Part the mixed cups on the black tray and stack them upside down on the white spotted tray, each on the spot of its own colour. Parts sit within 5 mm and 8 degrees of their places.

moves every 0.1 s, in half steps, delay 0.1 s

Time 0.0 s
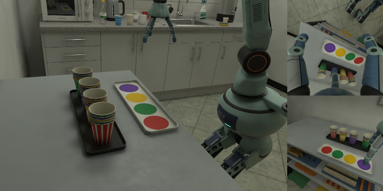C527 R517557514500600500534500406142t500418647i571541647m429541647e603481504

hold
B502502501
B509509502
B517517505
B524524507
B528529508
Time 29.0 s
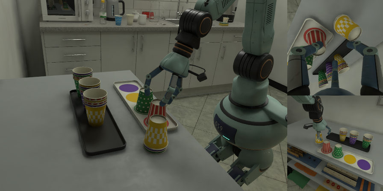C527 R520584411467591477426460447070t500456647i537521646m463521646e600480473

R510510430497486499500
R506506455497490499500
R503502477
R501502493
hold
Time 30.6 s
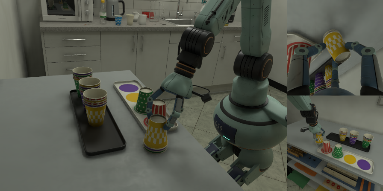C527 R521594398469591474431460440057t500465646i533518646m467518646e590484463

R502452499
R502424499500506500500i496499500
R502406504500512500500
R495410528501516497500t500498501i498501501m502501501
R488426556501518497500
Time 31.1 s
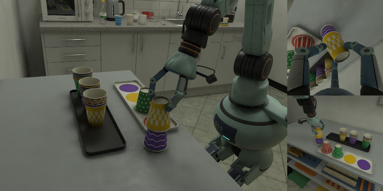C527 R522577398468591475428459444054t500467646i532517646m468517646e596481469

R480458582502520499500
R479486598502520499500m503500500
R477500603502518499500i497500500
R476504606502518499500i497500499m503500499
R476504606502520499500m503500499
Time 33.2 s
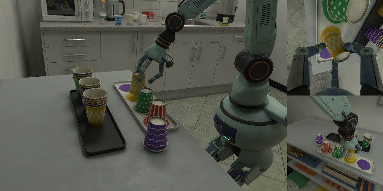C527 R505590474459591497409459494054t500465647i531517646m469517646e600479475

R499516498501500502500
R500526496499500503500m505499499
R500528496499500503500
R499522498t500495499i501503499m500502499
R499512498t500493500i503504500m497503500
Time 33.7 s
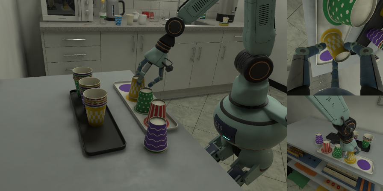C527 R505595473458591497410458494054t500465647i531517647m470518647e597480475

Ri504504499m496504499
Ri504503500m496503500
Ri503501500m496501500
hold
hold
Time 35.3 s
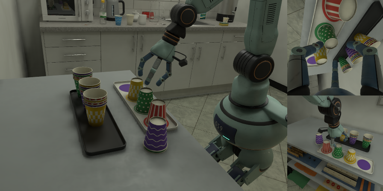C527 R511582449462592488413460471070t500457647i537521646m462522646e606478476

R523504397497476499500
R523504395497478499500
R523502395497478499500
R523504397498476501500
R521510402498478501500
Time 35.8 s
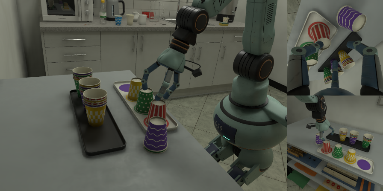C527 R517582418466592480422460452070t500457647i537521646m462522646e600479473

R519516412498480501500
R515524436497484499500
R508526465497490499500
R503518488498494501500
hold
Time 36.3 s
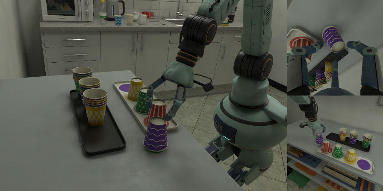C527 R521587398469592474430460441070t500457647i537521646m462522646e593482466

hold
R500500500
R500504500
R500520500
R498538501t500505500i496498500m504498500
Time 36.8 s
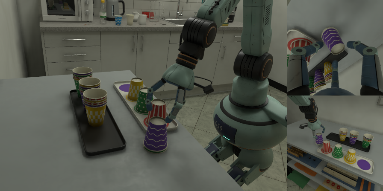C527 R522588398469591473431459440070t500457647i537521646m462522646e593482466

R498540501
R501534502t500505500i496498500m504498500
R501518502t500505500i496498500m504498500
Rm504498500
Rt500503499i496498499m504498499
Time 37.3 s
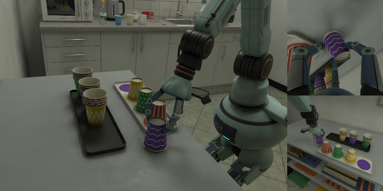C527 R522596398469591473431459440061t500462647i533519647m466520646e590484463

Rt500502499i496498499m504498499
Ri496498499m503498499
hold
R500496500
R500476500
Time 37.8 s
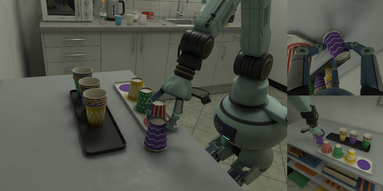C527 R522596398469591473431459440056t500466646i532518646m467518646e590484463

R500450500500502500500
R501420497499508498500
R501400502501514497500
R495396518501516497500
R490406540501518497500
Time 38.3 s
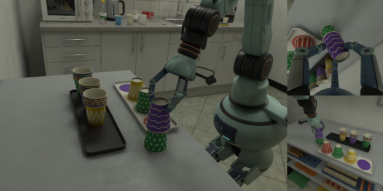C527 R522580398469592475428460444055t500466646i532517646m467518646e596481468

R481440568502520499500
R473472591502520499500
R472494603502520499500
R471502605502520499500
R471506605502520499500
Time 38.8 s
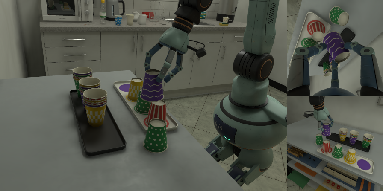C527 R516566418466592481418461458055t500466646i532517646m467518646e605478477

R471508605502520499500
R469508606502520499500
R469508606503520501500
R469508606503520501500
R469508606503522501500
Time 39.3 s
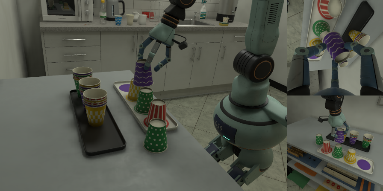C527 R508568450464592488411462475055t500466646i531517646m468518646e610478477

R469508606503522501500
R469508606503520501500
R469508606503520501500
R471510605503520501500
R471524601503520503500
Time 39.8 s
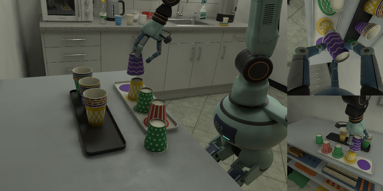C527 R500569479462592496408462492055t500466646i531517646m468518646e606478475

R473544591502520504500
R481570564502520504500
R488588536501520502500
R495576513501514502500
R499556503501510502500
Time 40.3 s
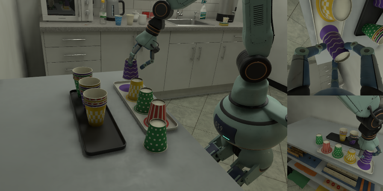C527 R495585496460592503409460508055t500466646i531517646m468517646e594481477

R502528499
R502510499
hold
hold
R497516499502500504500
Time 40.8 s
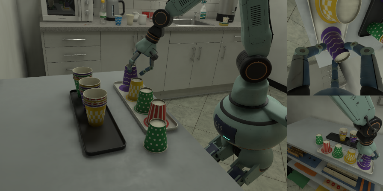C527 R495591497460591504409459511055t500466646i531517646m468517646e590482478

R497530497501500506500
R497532497
R497524499
Rt500498500i499501500m501501500
Rt500495500i503502500m498502500
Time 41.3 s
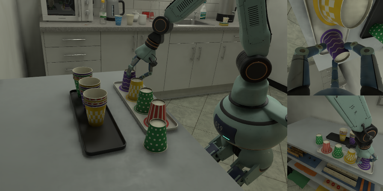C527 R495597496457590505410457511055t500466646i531517646m468517646e587483478

Rt500493501i505504501m496503501
Rt500494501m496503501
hold
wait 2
R500502500
hold
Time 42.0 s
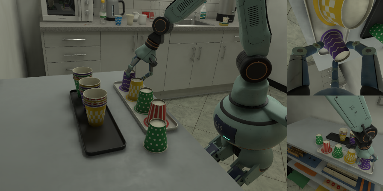C527 R495597496457590505410457511067t500458647i536521647m464521647e587483478

hold
hold
R501476497500496500500
R503452492502490499500
R510438469501484497500
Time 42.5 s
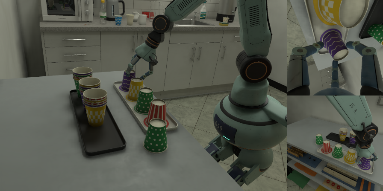C527 R495594496457590504410457508067t500458647i536521647m464521647e588483478

R516434444500480496500t500498500i502501500m499501500
R523452419500478496500
R527478404501478497500
R529494399501478497500
R531500398498478496500m499500500
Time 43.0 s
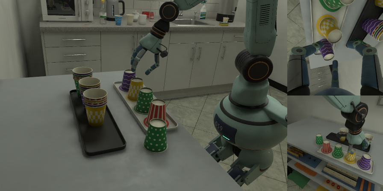C527 R500582476459591498409459491070t500457647i537522647m463522647e600479476

R528502397498478496500
R528502397499476498500
R530500396497476499500
R530500396497476499500
R530502396497476499500
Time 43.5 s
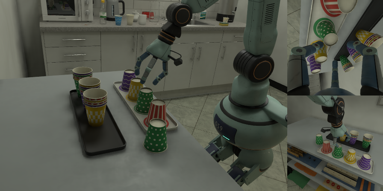C527 R507582451462592490412461474070t500457647i538522647m462521647e604479476

R529502395497476499500
R528500397497478499500
R527500395497478499500
R529502395497476499500
R530504396498476501500
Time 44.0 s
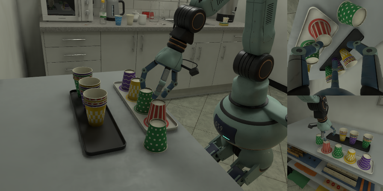C527 R515582420466592481420461454071t500457647i538522647m462521647e600479474

R529514403498478501500
R523526415496480502500
R516534442496484500500
R508536470497488499500
R502522490
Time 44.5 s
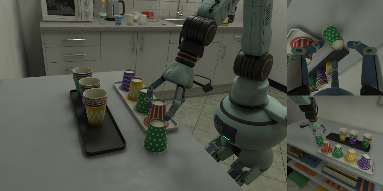C527 R521588399469592475430460441071t500457647i538522647m462521647e594482467

R501508497498498501500
hold
hold
R501522502
R501540502t500505500i495497500m505498500
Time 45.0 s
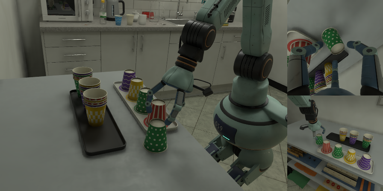C527 R521590398469591473431459440071t500457647i538522647m462521647e592483465

R501542502
R498532501t500505500m505497500
R501518502i499499500m501499500
Rt500504499i495497499m505497499
Rt500504499
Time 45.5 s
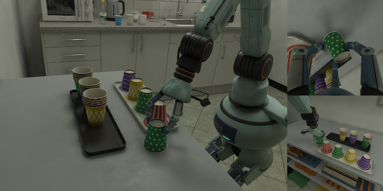C527 R522598398469591473431459440061t500462647i534519647m467519647e589484462

Rt500504499i494497499m505497499
Ri495498499m505498499
R500498500
R500480500
R500458500t500499501i498500500m502500500
R500430500500506500500
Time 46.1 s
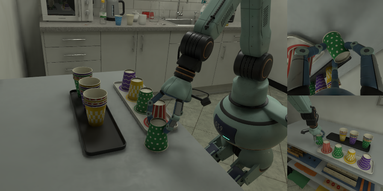C527 R522597398469591473431459440055t500466646i532517647m468517646e590484463

R499410503500512500500i497501500m503501500
R498406521502516499500
R494416545502518499500
R488446571500518500500i496500499
R486476590500518500500i496499499m504499500
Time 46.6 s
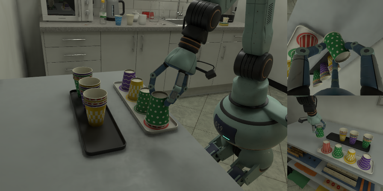C527 R521575403467591477425460448056t500465647i532518647m468519647e600480472

R484494600502518499500
R484502600502520499500i496499499
R484506600500520500500m505499499
R484506600500518500500
R485504597503518501500i495499499m505498499
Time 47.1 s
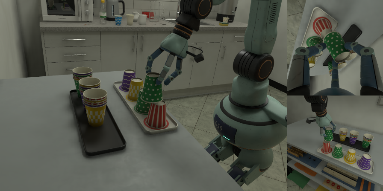C527 R517572429463591483417459463056t500465647i531518647m468518647e610478479

R485504588503518501500
R489504569501514502500m505498498
R492502545501508502500
R495502522
R499502507502502499500i495498499m505500499
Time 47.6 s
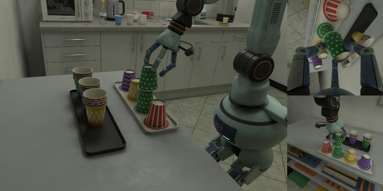C527 R514573450461591487413459474054t500465647i531518647m469517646e615477479

hold
hold
Ri494499499
R499508498
R499528498499500503500m504500500
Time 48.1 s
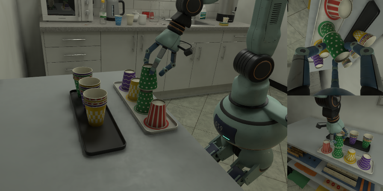C527 R514573451461591488413459474054t500465647i531517647m470517646e615477479

R499548498
R501564497498500505500
R502572499498500505500m505500499
R503564501
R503550501
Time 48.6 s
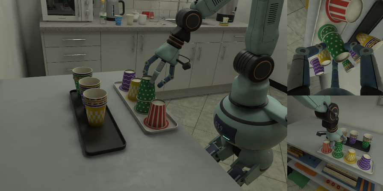C527 R514586451458590487414456475054t500465647i530517647m469518647e608478477

R503536501
R501524502t500493500i502503499m498503499
Ri502504499m498503499
Ri503504500m498503500
R500500500m498502500
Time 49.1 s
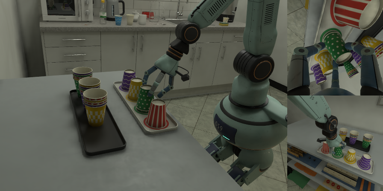C527 R514595451458590487414456475061t500460647i532520646m467520646e603479475

Ri503501500m498500500
Ri502500500m498499500
Ri502499500m498499500
hold
hold
R497472499503498501500
